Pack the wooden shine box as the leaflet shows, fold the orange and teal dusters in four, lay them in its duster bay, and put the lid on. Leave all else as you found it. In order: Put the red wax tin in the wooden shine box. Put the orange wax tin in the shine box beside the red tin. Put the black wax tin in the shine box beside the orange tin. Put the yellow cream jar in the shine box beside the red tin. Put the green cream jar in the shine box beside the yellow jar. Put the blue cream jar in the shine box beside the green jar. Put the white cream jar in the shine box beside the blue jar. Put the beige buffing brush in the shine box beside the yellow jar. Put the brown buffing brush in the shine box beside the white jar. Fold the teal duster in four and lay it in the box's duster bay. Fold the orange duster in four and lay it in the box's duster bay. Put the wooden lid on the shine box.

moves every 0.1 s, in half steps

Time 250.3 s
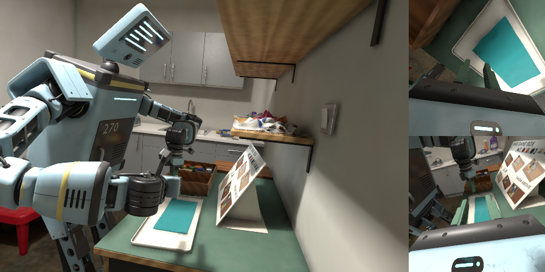C509 R477561412509518598600500490039e397539345 L473592484501600500542500409031e485533560

L509514495500494500483
L516524492501488502500
L520530489500486500493
L520532486500484500500
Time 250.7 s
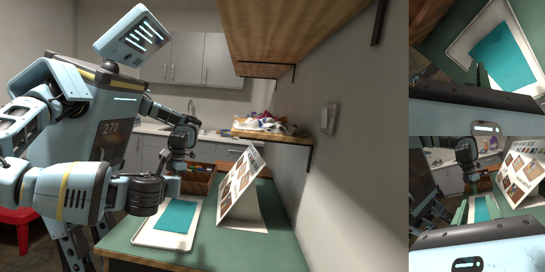C509 R477561412509518598600500490039e397539345 L477598482500600500550500413004e484535559

L520532489500484500495
L515534493500488500500
L509536495499492498500
L503534497
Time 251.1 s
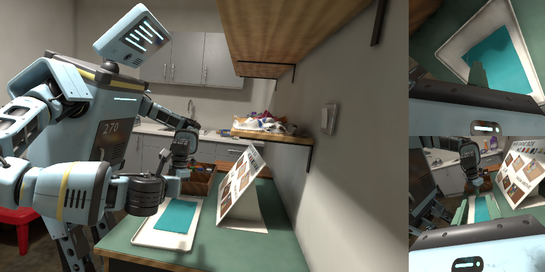C509 R477561412509518598600500490039e397539345 L480605480500600500557500418000e483539557

L498530501
L498522501
L498516501
L500510500
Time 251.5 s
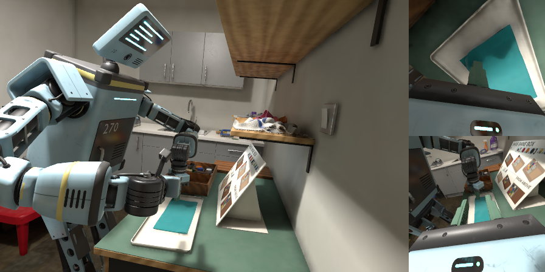C509 R477561412509518598600500490039e397539345 L479610480500600500557500418000e482542557

hold
hold
hold
L497498503
L494500508
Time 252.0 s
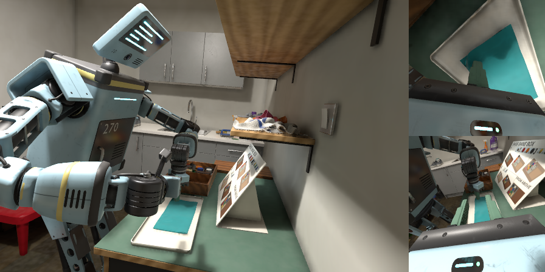C509 R477561412509518598600500490039e397539345 L479610481501600500557500418000e482542557

L490502510
L487502513
L486502514
L487502516
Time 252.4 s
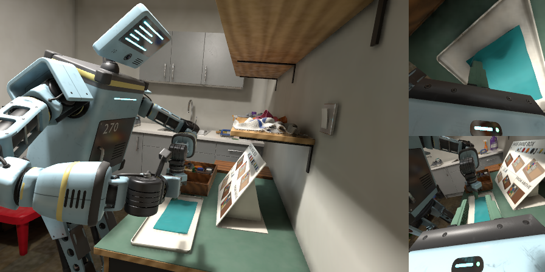C509 R477561412509518598600500490039e397539345 L476610484501600500557500418000e481542559

L487506513
L489508509
L494508505
L498506504
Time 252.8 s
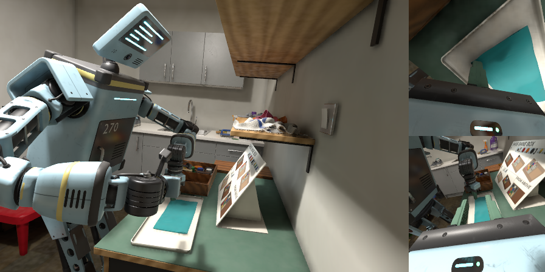C509 R477561412509518598600500490039e397539345 L475612485501600500557500418000e481543561

hold
L498500501
hold
L500500500
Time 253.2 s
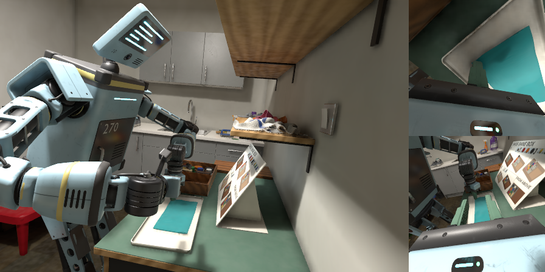C509 R477561412509518598600500490039e397539345 L474612486501600500557500418000e480543562

Le503492497
hold
hold
hold
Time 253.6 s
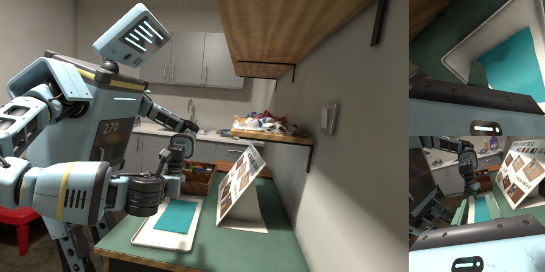C509 R477561412509518598600500490039e397539345 L474612486501600500557500418000e481542561

hold
L498486501
L498472501
L501458494
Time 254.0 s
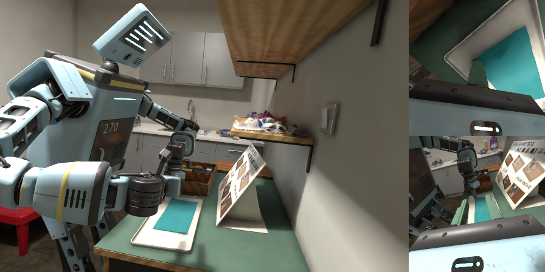C509 R477561412509518598600500490039e397539345 L474608486501600500557500418000e481541562

L504454486500502500510
L505466481501512502508
L508482478501522502508
L510492468500530500500
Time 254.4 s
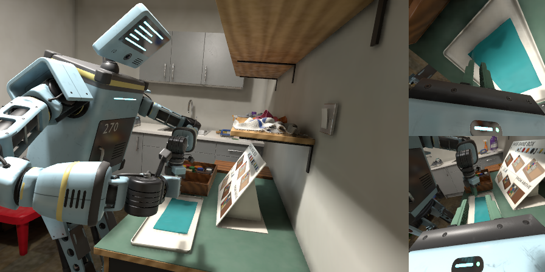C509 R477561412509518598600500490039e397539345 L475602481500600500547500412014e483538558

L514494460500532500507
L516494456500532500500
L517494455500532500508
L514496454498532501500
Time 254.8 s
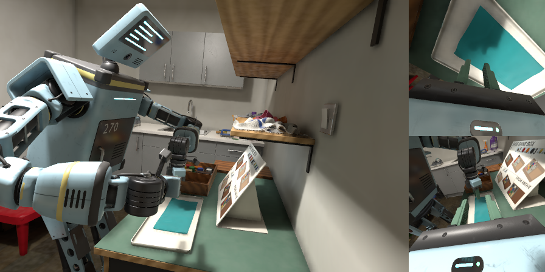C509 R477561412509518598600500490039e397539345 L479600472500600501525501403029e485536549

L516496456497532500507
L517494455499532498500
L517494455500532500506
R500500500 L514494460500528500500
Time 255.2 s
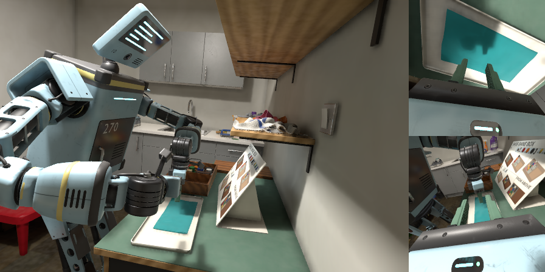C509 R477561412509518598600500490039e397539345 L482599462500600500501500400042e486534540

L512496464500524500500
L508496472500520500500
L506498482499514498500
L504498492
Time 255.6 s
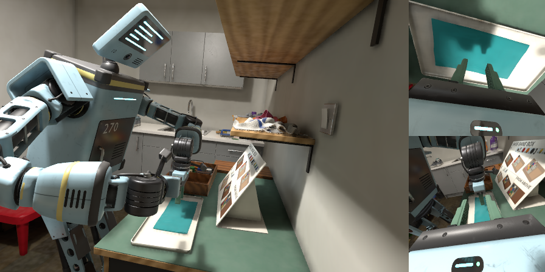C509 R477561412509518598600500490039e397539345 L484599457500600500488500401042e485533534

L502500499500502500503
hold
L500500500
hold
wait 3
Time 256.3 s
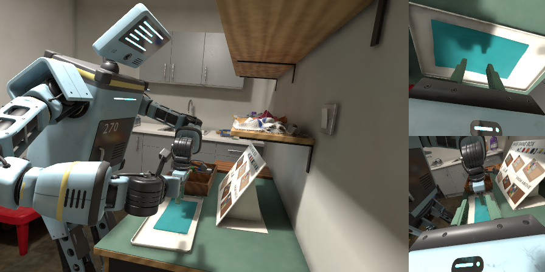C509 R477561412509518598600500490039e397539345 L484599457500600500488500401045e485533534

L499508498
L500518497
L500528497
L500534497
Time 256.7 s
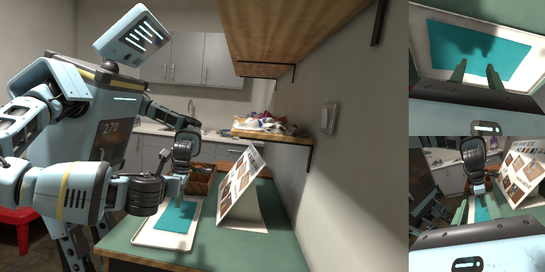C509 R477561412509518598600500490039e397539345 L484603457500600500488500401045e485535533

L499534498
L499530498e496508495
L500522497
L500514497
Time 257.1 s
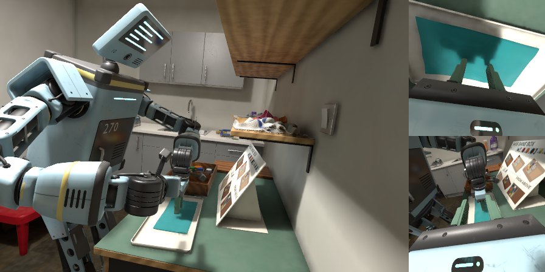C509 R477561412509518598600500490039e397539345 L484609456500600500488500401045e484537532

L500508500
hold
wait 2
L499502498
L500506500
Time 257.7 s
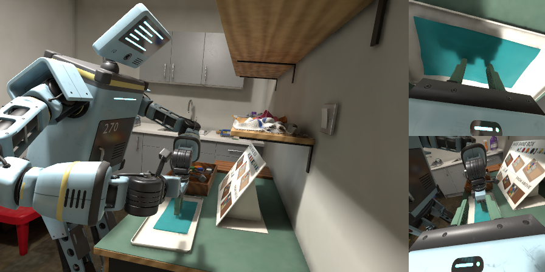C509 R477561412509518598600500490039e397539345 L484609456500600500488500401045e483538531

L500510500
L500512500
L499512498
L500512500
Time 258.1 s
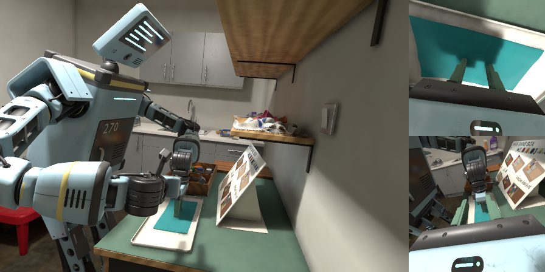C509 R477561412509518598600500490039e397539345 L483612456500600500488500401045e483539531

L500508500
L501506502
hold
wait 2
L501506502500500500497
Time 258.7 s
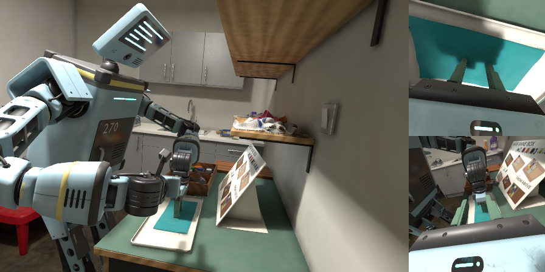C509 R477561412509518598600500490039e397539345 L483612456500600500488500401045e483539531

hold
hold
hold
L501506502502500499495
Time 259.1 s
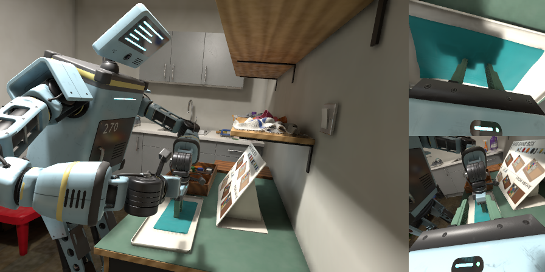C509 R477561412509518598600500490039e397539345 L483612456500600500488500401037e483539531

hold
hold
hold
L501506502501498502496
hold
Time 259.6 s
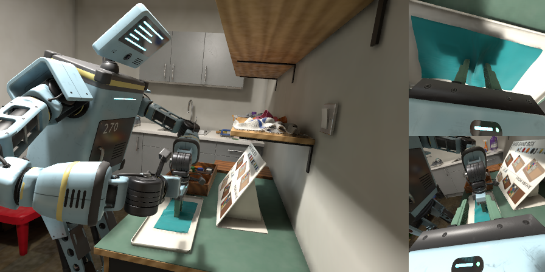C509 R477561412509518598600500490039e397539345 L484612456500600500488500401034e483539531

L501506502500500500500
hold
L500506503500500500496
hold
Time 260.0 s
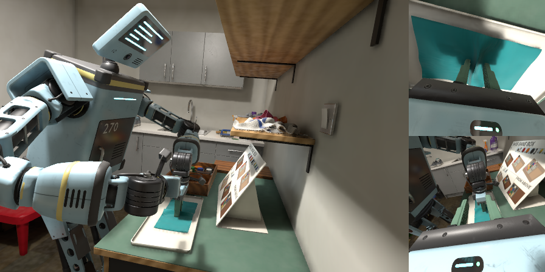C509 R477561412509518598600500490039e397539345 L484612456500600499488499401030e483539531

hold
hold
L501506502502500499495
hold
hold
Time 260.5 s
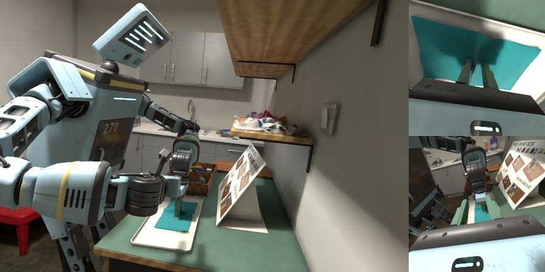C509 R477561412509518598600500490039e397539345 L484612456501600500488500401025e483539531

hold
L501506502501500502496
hold
hold
hold
